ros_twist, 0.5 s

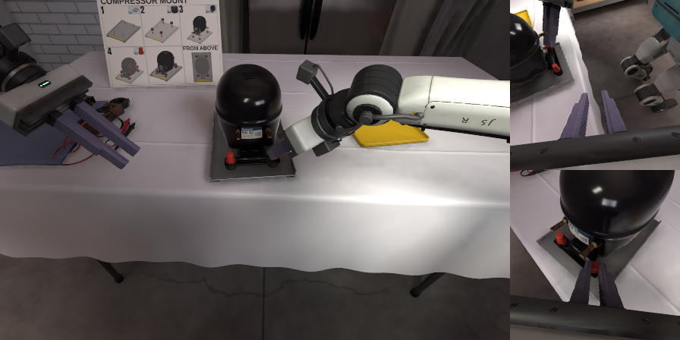R 583 -20 819, 47 44 -77, 68 -73 0, 14. L 481 262 880, -11 -68 -72, -99 16 0, 25. Base. Head 3 44. Camera 152 5 1168, 72 4 -69, 6 -100 0

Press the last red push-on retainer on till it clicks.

right_twist: {linear: {x: 0.000, y: 0.000, z: -0.037}, angular: {x: 0.00, y: 0.00, z: 0.00}}
right_gripper: {position: 0.000}
left_twist: {linear: {x: 0.000, y: 0.000, z: 0.000}, angular: {x: 0.00, y: 0.00, z: 0.00}}
left_gripper: {position: 0.025}
cmd_vel: {linear: {x: 0.000, y: 0.000}, angular: {z: 0.000}}
head: {pan: 0.00, tilt: 0.00}
